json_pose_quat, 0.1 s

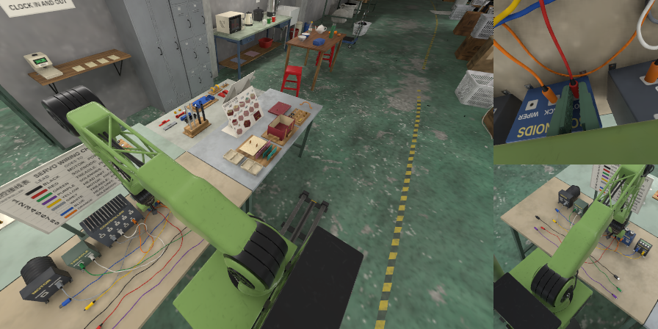R 779 57 41, 32 1 -95, -3 100 0, 12. Base. Camera -13 133 1062, 40 -52 -75, -79 -61 0
{"arm": {"position": [0.779, 0.057, 0.041], "rotation": [0.161, -0.017, 0.987, 0.002], "gripper": 0.012}, "base": [0.000, 0.000, 0.000]}

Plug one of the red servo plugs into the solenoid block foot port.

{"arm": {"position": [0.781, 0.057, 0.041], "rotation": [0.170, -0.018, 0.985, 0.002], "gripper": 0.000}}
